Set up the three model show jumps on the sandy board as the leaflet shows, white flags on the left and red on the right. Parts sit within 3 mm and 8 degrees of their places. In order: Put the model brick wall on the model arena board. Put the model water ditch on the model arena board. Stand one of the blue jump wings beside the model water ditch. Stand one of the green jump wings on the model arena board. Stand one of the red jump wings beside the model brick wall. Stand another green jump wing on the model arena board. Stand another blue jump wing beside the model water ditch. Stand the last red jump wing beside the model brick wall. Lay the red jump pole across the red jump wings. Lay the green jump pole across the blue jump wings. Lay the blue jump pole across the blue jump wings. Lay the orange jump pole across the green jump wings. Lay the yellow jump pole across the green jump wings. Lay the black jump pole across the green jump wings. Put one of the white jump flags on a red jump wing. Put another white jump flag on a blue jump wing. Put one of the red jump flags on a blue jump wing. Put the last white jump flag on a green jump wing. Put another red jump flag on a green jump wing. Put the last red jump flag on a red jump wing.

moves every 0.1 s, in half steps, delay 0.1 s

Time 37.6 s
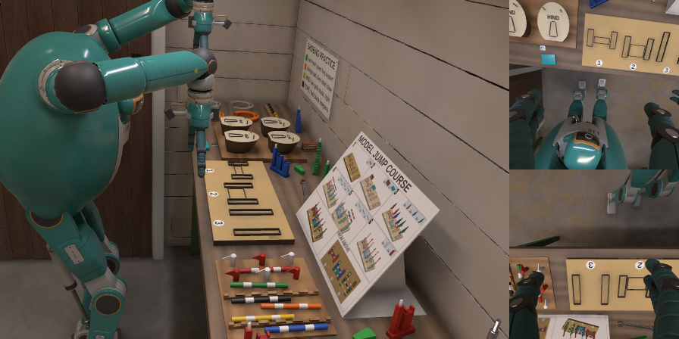C525 R477621514500600500479500598126t500425646i512574647m488574647e428565457 L470581596500600500522500402126t500575645i512426647m488426647e441548662

B525469493
R500500498 B527466493
B527465493
B527465493
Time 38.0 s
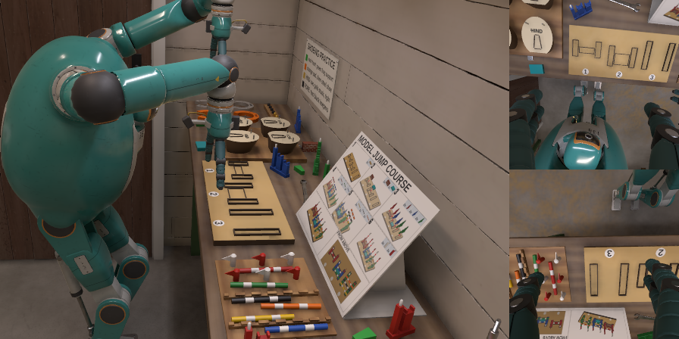C525 R490621500500600500481500598126t500425646i512574647m488574647e439565446 L484582583500600500520500402126t500575645i512426647m488426647e456548649

B526467493
B524470493
B521473494
B518477495
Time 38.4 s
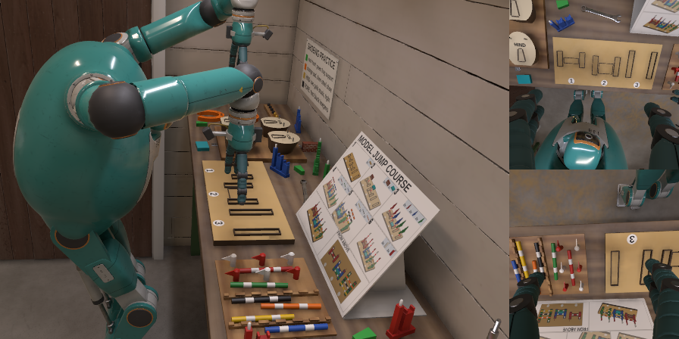C525 R503621486500600500483500598126t500425646i512574647m488574647e450565432 L498582568500600500518500402126t500575645i512426647m488426647e472548636

B514482496
B509488497
B504494499
hold
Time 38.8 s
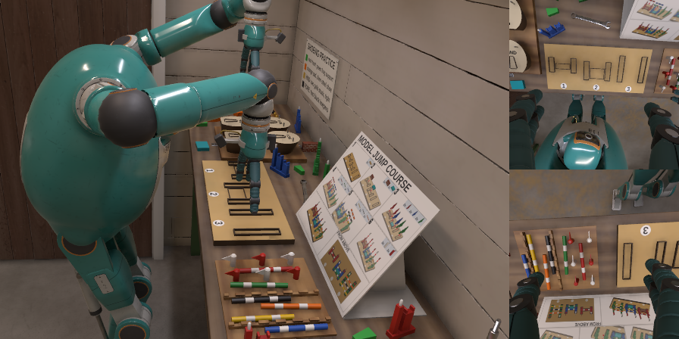C525 R509621479500600500484499599126t500425646i512574647m488574647e457565425 L505582561499600500517501401126t500575645i512426647m488426647e480548628

hold
hold
hold
L502500502500498500500t500499500i500501500m500501500
